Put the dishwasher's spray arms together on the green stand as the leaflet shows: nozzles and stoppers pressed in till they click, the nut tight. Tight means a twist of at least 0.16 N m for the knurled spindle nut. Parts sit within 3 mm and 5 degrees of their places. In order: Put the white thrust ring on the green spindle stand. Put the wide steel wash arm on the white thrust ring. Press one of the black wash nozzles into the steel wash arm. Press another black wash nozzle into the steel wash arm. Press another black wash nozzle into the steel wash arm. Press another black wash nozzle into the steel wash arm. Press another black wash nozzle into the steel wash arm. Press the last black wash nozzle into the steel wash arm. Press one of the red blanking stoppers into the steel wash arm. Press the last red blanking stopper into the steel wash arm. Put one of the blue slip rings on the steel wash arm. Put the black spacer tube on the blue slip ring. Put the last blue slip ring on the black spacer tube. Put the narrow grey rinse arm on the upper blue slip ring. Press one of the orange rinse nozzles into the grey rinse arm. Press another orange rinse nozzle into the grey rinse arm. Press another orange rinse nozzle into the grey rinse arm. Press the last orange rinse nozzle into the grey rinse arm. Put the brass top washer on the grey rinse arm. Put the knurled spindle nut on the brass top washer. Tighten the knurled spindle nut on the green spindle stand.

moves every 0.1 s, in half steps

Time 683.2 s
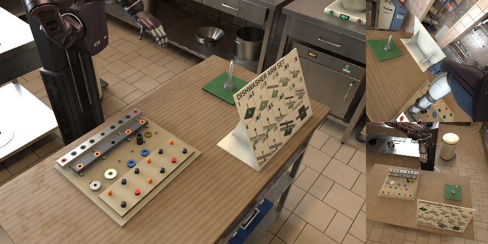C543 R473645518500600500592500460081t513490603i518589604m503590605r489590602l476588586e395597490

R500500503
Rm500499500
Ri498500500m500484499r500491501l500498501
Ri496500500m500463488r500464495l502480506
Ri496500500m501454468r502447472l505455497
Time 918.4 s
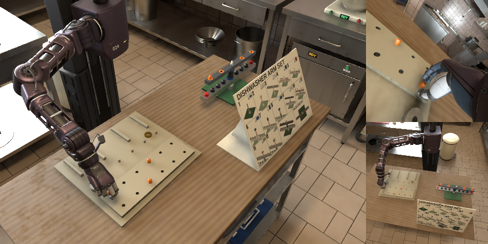C543 R442718405503600497572496431025t513521605i520558605m505558605r492534555l482533550e378652465

hold
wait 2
R500500503t500506500i500495500m500496500
hold
Rt500505500i500495500m500496500
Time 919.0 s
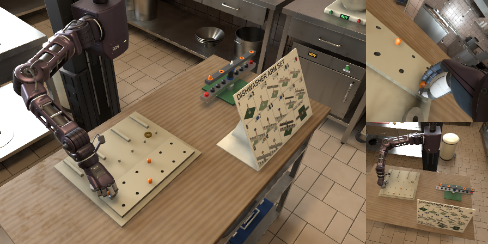C543 R442718405503600497572496431017t513525605i520554605m505555605r492534555l482533550e378652465

Rt500505500i500494500m500496500
R502498504t500505500i500495500m500496500
Rt500505500i500494500m500496500
Rt500500499i500499499m500495500
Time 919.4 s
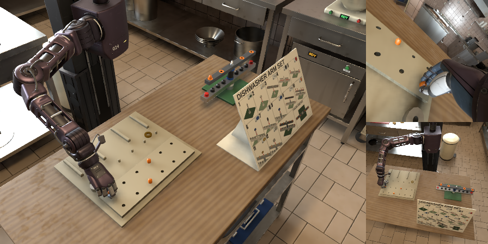C543 R442718405503600497572496431009t512528605i521550606m505550605r492534555l482533550e378652465

Rt500500499
R500500503i499500499m500495500
Rt501510498i499494499m500499499l500500499
Rt502517495i498491498m500497497r500500498l500500498
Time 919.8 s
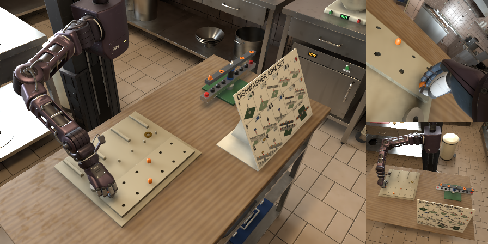C543 R442718405503600497572496431008t513528605i520549605m505547606r492534555l482533550e378652465

Rt502518494m500496496l501500498
Ri498491497m500494497r500500497l501500498
Rt502515495i498490496l501500498
Rt502514495r500500498
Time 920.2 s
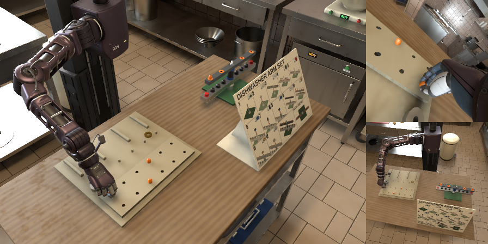C543 R442718405503600497572496431006t512530604i520549606m506548605r492534552l483533547e378652465

Rr500500498l500500498
hold
Rr500500498l500500498
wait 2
Rr500501498l500501499
hold
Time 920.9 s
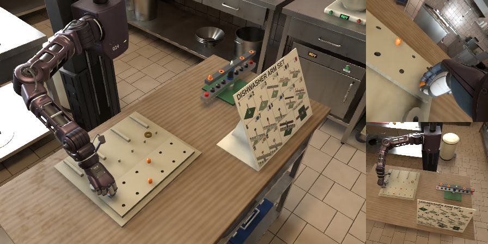C543 R442718405503600497572496431006t512530604i520549606m506548605r492534549l482533544e378652465

R500488503
R500468503
R510450520r499501499l500501499
R532444548
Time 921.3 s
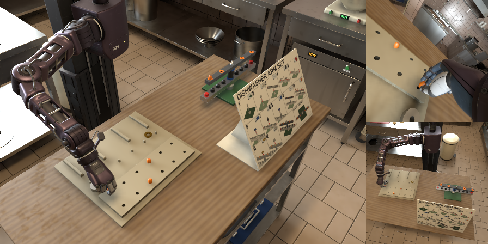C543 R442713406503600497572496431006t512530604i520549606m506548605r492535548l482534543e376652466

R547446571
R556452583t503517494i498489496m499493497r500501500
R553460577t503519493m499492496
R544468566t503521492i497488496
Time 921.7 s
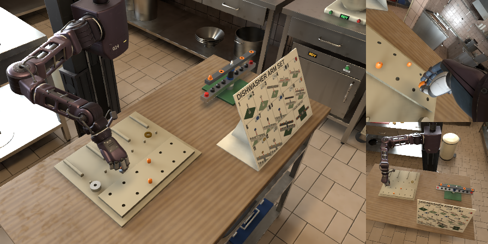C543 R452704421503600497572495431005t512530604i521549606m505547604r492536547l482535543e374651466

R528478543t503520492i497487495
R515490521
Rt502515494m500495498
Rt502512496i496488496m500497499
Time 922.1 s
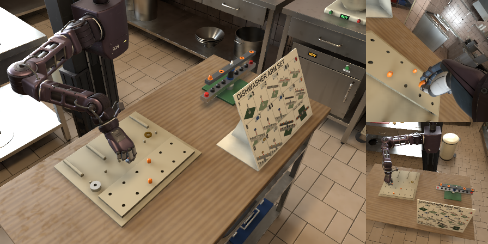C543 R456701426503600497572496431002t512532604i523550606m505545603r492536547l482535543e375650466

Rm500499500
Rt503512496i495488495m500499499 B500501500
B501508500
B504521500
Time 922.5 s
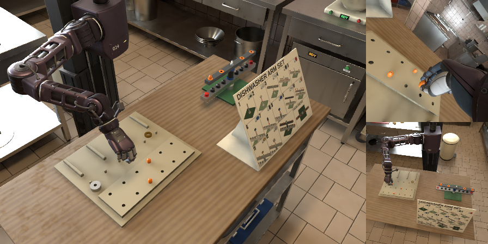C543 R457701426503600497572496431003t512532604i521551606m505544603r492536547l482535543e376650467

B507536500
B509548500
Ri497485495m500500501 B510556500
B510557500
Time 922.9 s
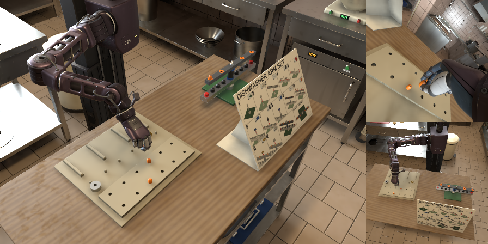C543 R470701442503600497572496431003t513532604i521551606m505544603r492536547l482535543e388650481

R497500500 B510554500
B509545500
B507535499
B503519500
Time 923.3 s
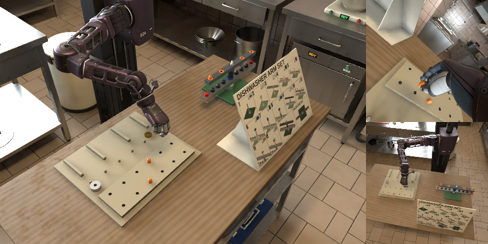C543 R484701457503600497572496431003t512532604i522550606m504545604r492536547l482535543e401650497

Rt503514495i496486494m501499499
Ri496485494
Rt503514494
hold
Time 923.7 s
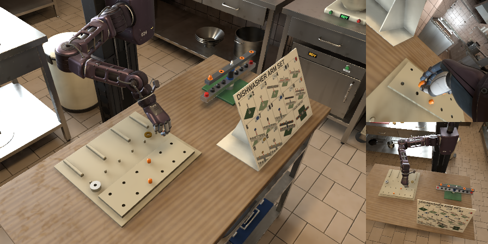C543 R483701457503600497572496431003t512532604i522550606m505545604r492536547l482535543e402650498

hold
hold
hold
hold
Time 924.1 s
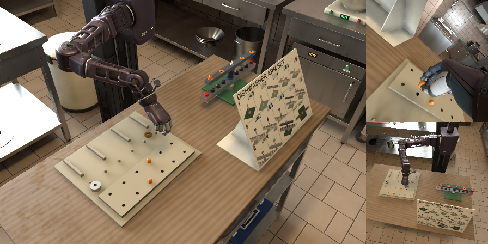C543 R484701458503600497572496431003t512532604i522550606m505545604r492536547l482535543e403650498

R524492525
R551484549t503514495i495484493
R573478567
R579478572t504516494i494484493m500498499
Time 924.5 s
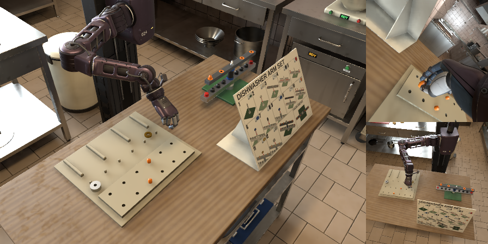C543 R492699465503600497572496431003t512532604i523549606m505545604r492536547l482535543e408648496

R582476574t505518493i494484493m500497499
R581476576i495484493e577474489
R583474577e579470493
R580474580i493482492e581474497
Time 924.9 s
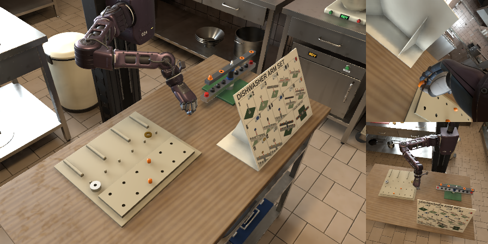C543 R509694480503600497572496431002t512532604i524548606m505545604r492536547l482535543e423643494

R575476581e582474502
R572476584
R567476588t504519492i493491496m499494496
R562476592e583474518
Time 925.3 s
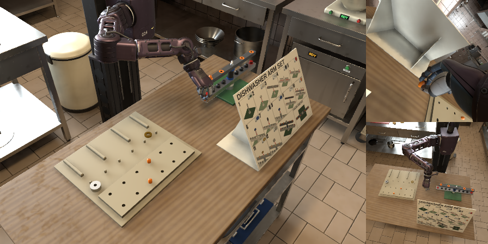C543 R523689496503600497572496431001t510533604i524547605m505545604r492536547l482535543e440638495

R558476598e583454528
R554474600t504517493i495486495e582434540
R545476602e577424551
R540476602t502516493i496484494m500496498e572428557
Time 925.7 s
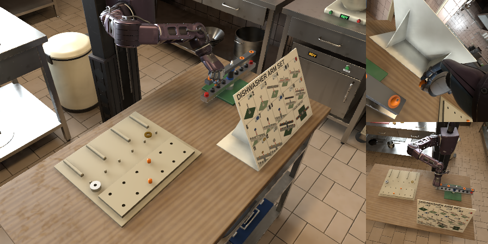C543 R535685515503600497572496431002t512534603i522552607m505544603r492536547l482535543e457627502

R534476603e567438561
R530478603e562446564
R522488592e554456561
R515502575e545474550
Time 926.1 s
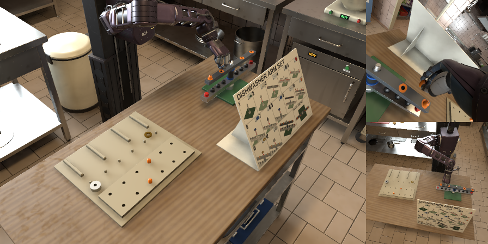C543 R541681535503600497572495431001t511534603i522551606m505544603r492536547l482535543e470615515

R508518543
R503528517t501514494i496486495m500497499
R500522503t500510496i496488496m500499500
hold
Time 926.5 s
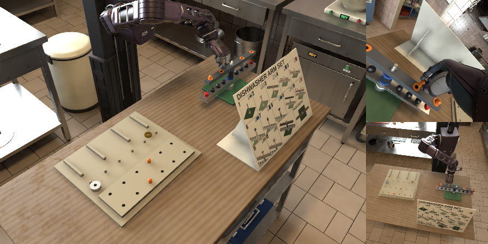C543 R542685540503600497572496431001t511534603i522551606m504545604r492536547l482535543e474616518

hold
hold
hold
R498502503500500497500
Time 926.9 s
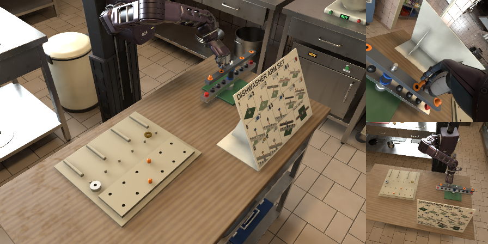C543 R542685540503600497572496431002t510534603i522551606m504545604r492536547l482535543e474616518

R495504504499500494500
R494504505499500492500
R494504505499500492500
R494504505497500493500
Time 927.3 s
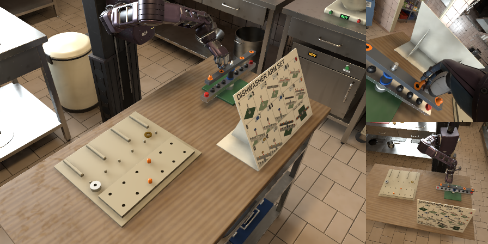C543 R541686540508600496572492431002t510534603i522551606m504545604r492536547l482535543e474617517

R495506504497500493500
R496508502501500491500
R497512500507500490500
R500510503507500493500t500510496m501500500
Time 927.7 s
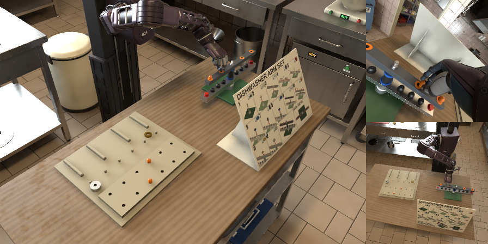C543 R541688540513599497571489431002t510534603i522551606m504545604r492536547l482535543e473619515

R503504507505500496500
R503500507501500498500
hold
R499500504
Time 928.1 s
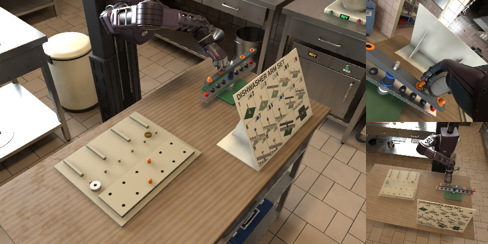C543 R541689541515599500571489430002t509534603i522551606m505545604r492536547l482535543e473620515

hold
hold
hold
hold
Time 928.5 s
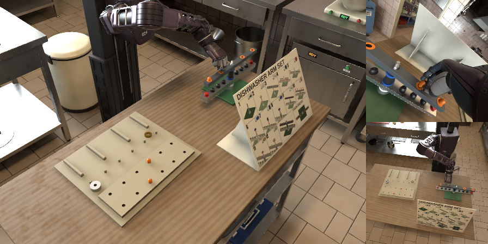C543 R541689541515599500571489430001t509534603i522551606m505545604r492536547l482535543e473620515

R498498506
hold
hold
R500500503
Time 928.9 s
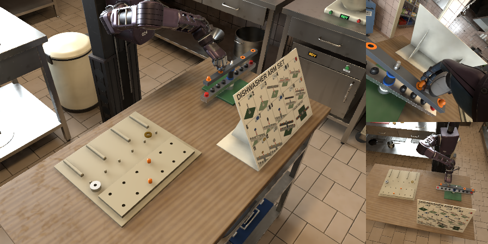C543 R541689541515599499571489430001t508534603i522551606m505545603r492536547l482535543e473619515

hold
hold
hold
R499504504502500497500
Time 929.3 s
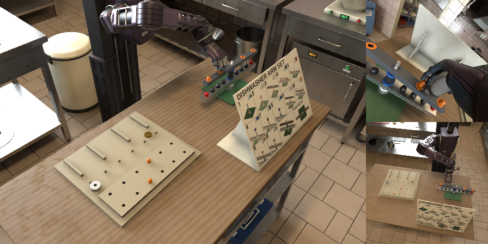C543 R541689541515599500571489430001t508534603i522551606m505545603r492536547l482535543e473620515

R496510505504500495500
R498516506504500495500t503509497i497487495
R501520506t503511496i496486494m500499500
R501526506t503513495i496485494e509510501
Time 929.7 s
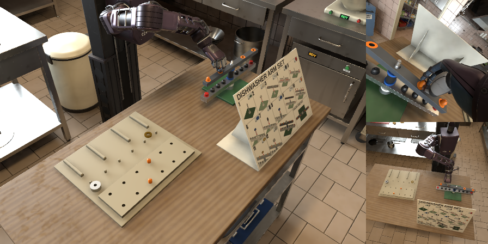C543 R540690542518598501570488430000t508534603i522550606m505544603r492536547l482535543e473622514

R503528507t504514494m500498500
hold
Rt507516494i496487496m500495498
R503506502
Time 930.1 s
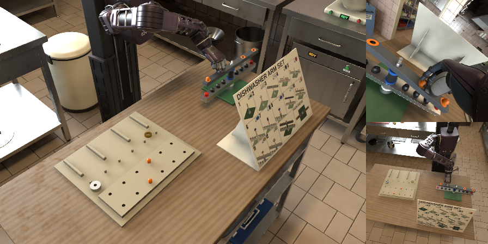C543 R540692542519598501570487430000t508536602i522550606m505545603r492536547l482535543e474622514

R503494502498498506500
R506490502494500508500
R508488503491500509500
R508490503491500509500t506516493i495485494m500494497
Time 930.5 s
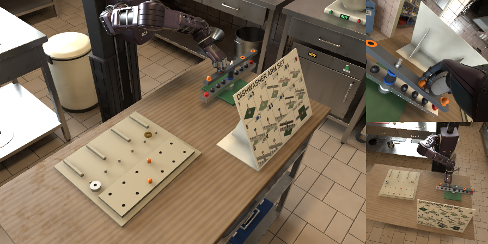C543 R541691542515599498571488430000t508536603i522550607m505544604r492536547l482535543e474620516

R508490503491500509500
R506496502
R503500502
hold
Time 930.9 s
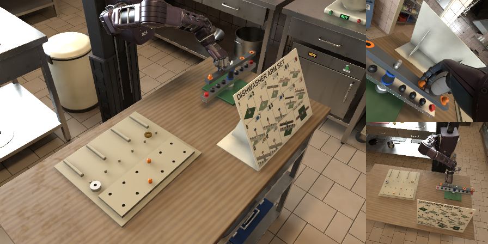C543 R542690541511599495571488431000t508535603i522551607m505544604r492536547l482535543e476619518

R500500503
hold
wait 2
Rt505515494i496486495
Rt502507498i498494498m500498499
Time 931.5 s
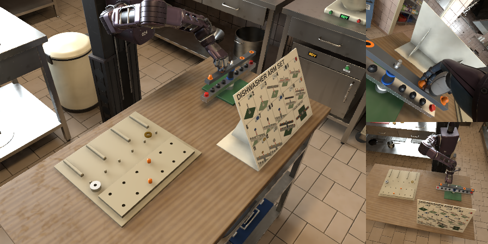C543 R542690541511599495571488431000t508535603i521551607m505544604r492536547l482535543e476619518

Rt500499500i500501500m500501500
Rt500498500i500502500m500503500
Rt500496500i500504500m500505500
Rt502488501i499509499m500512501r500499502l500499502
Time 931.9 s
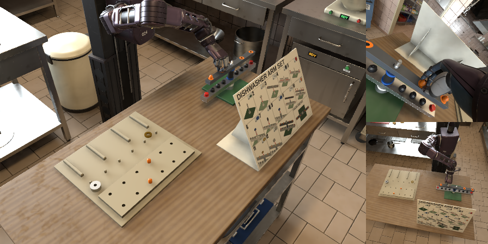C543 R542690541511599495571488431007t508532603i522555607m505548603r492536547l482535543e476619518

Rt504488501i498507498m500514501r500499503l500498505
Rt504492501m500513501l500499503
Ri499500499r500499505l500500502
Ri500498500m500500501l501500501
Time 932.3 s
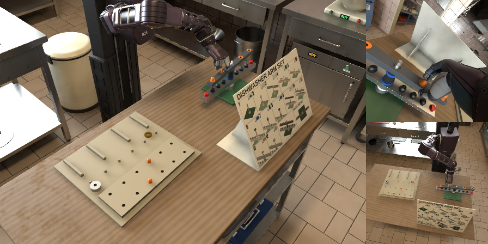C543 R542690541511599495571488431027t512522604i520561605m505562605r492534552l482533547e476619518

Rt501499500i500497500m500496500r500499504
Rm500496500r500500502l500500501
R500498503l500500501
R500482503r500500501l500500501
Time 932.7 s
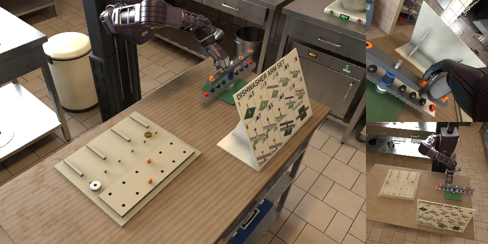C543 R542690541511599495571488431024t512521604i520558605m505558605r492534555l482533548e476619518

R499458502l500500501
R484446481501498498500l500500501e458468487
R466444455503494500500l500500501
R448464428503492500500
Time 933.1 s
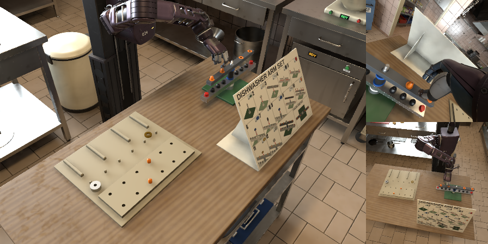C543 R538680535512599496573489433024t513521604i520558605m505558605r492534555l482533549e468614515

R437488413502490501500
R435506406502490501500l501500501
R435512406503490500500e385552437
R435516406503492500500e383572443
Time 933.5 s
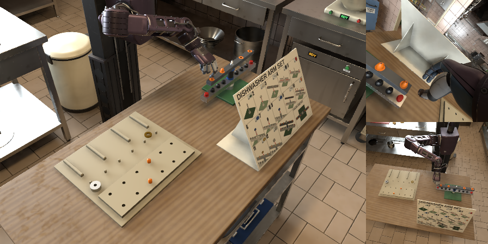C543 R525681516512599499577490438024t513521604i520558605m505558605r492534556l482533550e446620502

R433518405502492501500e384576456
R433520405502490501500e387570473
R435522406502490501500e393568484
R436526407503490502500
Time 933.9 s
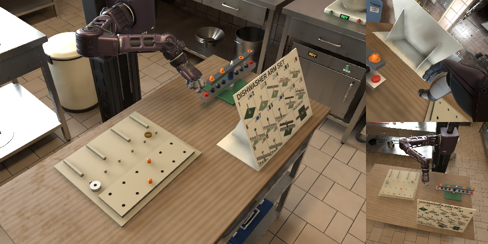C543 R511685497511599501581492443024t513521604i520558605m505558605r492534556l483533550e423634495

R436528407502492501500
R437530410503492500500
R437532410503490500500
R438534408502490501500
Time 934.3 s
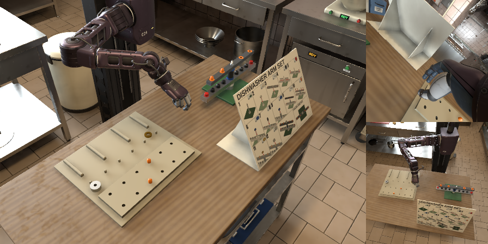C543 R498691479511599505585493448024t513521604i520558605m505558605r492534556l483533550e408644497

R438538408502490501500
R438540408502492501500
R438542411502492501500
R438542411500490503500
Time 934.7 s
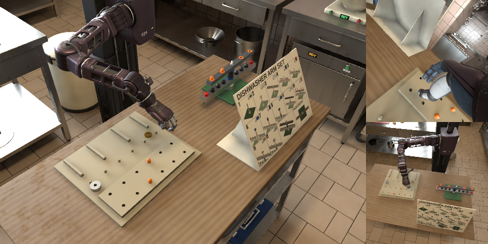C543 R485700460510599508588495453024t513521604i520558605m505558605r492534556l483533550e402649498

R440542412500490503500
R443542415500492500500
R445542419500492500500
R457544437500494500500
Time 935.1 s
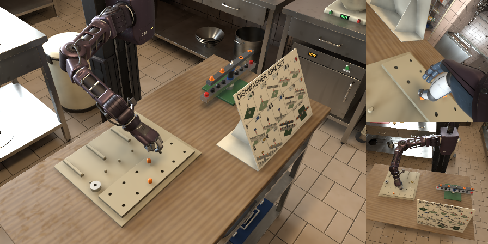C543 R474709443509599510591496458024t513521604i520558605m505558605r492534556l483533550e406651497

R472544460499496502500
R487544483499498502500
R495542496
R500530503
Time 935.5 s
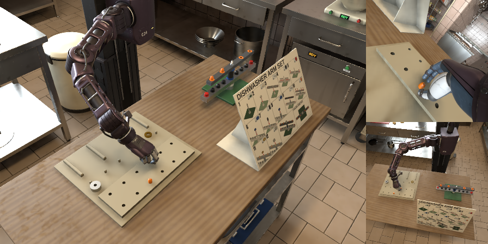C543 R471718439509599510591496459024t513521604i520558605m505558605r492534556l483533550e411653495

hold
R500502503
hold
R500498503
Rt500504500i500496500m500496500
R500496503
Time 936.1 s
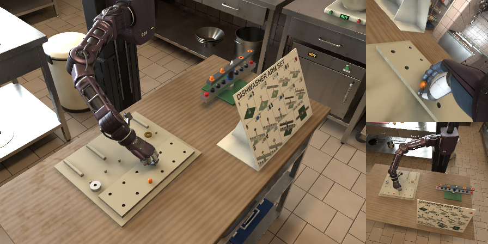C543 R471719439509599509591496459023t513522604i520557605m505557605r492534556l483533550e412654495

Rt500504500i500496500m500496500
Rt500504500i500496500m500496500
Ri500496500m500496500
Rt500504500i500496500m500496500
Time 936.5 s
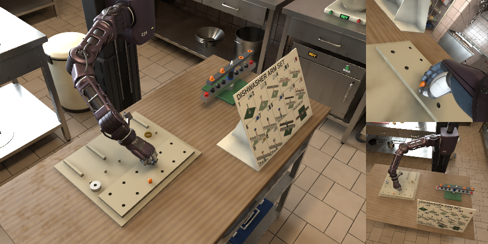C543 R471718439509599509591496459012t513527604i520551605m505551605r492534556l483533550e412654495

Rt500504500i500496500m500496500
Rt500500501i500499500m500496500
Rt500499500i500501500m500495500
Rt501506498i499497499m500499499
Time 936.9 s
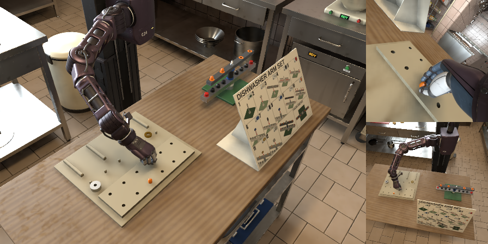C543 R471718439509599509591496459010t513527605i520550605m505547606r492534556l483533550e412654495

Rt501515495i499493498m500497498r500500498l500500498
hold
R502492504t501514495i499493497m500495497r500500497l500500498
R502472504i498492497m500494497l500500498
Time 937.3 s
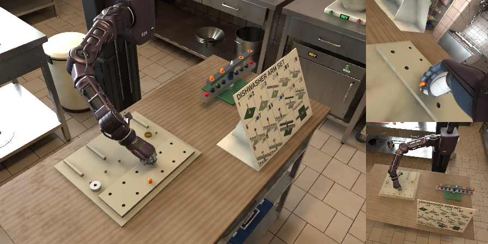C543 R471718439509599509591496459006t512530604i521550605m505548605r492534553l482533548e412654495

R509456514r500500498
R534454539r500500498l501500498
R560462563t502513495r500500498
R577470578t503515495i498490497m499493497r500500498l500500498
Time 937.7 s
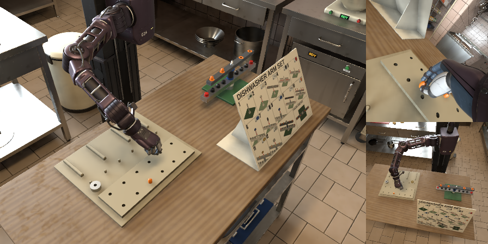C543 R477710445508599509591496459006t512530604i520550605m505548605r492533551l483533546e408651496

R582474584t503517493i498489496m499492496r500500498l500500498
R583478587t503519493m499491496r500500498
R585478588m500492496r500501498l500501499e525478496
R585478588i497488495l500501499
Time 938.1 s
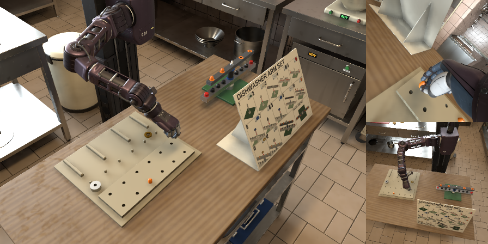C543 R494706462508599509591496459004t513531604i521550605m505546604r492534549l482533544e411648496

R583478587
R581480586
R581478586r499501499l500501499
R583478587501498498500
